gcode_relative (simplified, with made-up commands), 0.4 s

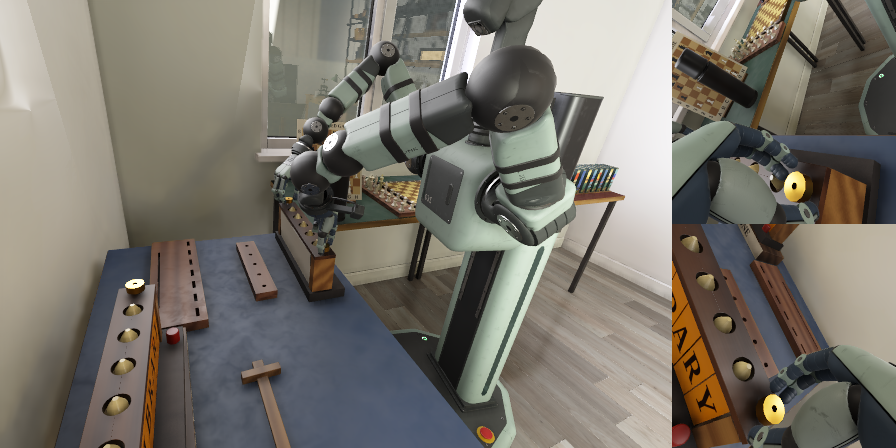R 454 -209 131, 0 0 -100, 84 54 0, 31, tips 13 17 105, 20 61 105, 5 61 105, -8 34 55. L 409 63 132, 0 0 -100, 44 90 1, 31, tips 12 -17 104, 20 -61 105, 5 -61 105, -8 -34 55. Base. Camera 562 669 463, -25 -88 -41, -97 23 10

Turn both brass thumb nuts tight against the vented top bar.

T1 G91 G1 X-0.4 Y-0.4 Z-0.5 A-0.2 B-0.1 C44.0 S30.6
T1 M100 (thumb) 0.7 1.8 0.0
T2 G91 G1 X-0.1 Y-0.5 Z-0.1 A0.0 B0.2 C43.6 S31.0
